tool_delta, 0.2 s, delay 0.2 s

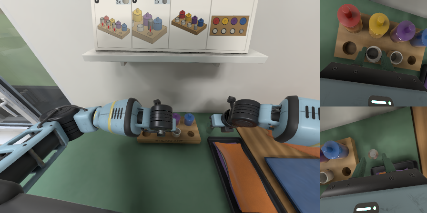R 273 427 334, 1 88 47, 100 0 -3, 46. L 6 430 315, 1 88 47, 100 0 -3, 41. Base. Head 8 42. Camera 507, 0 67 74, 100 0 0

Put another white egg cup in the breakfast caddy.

R500500500500500500500 L498500504500500500495 B500500500 E500500
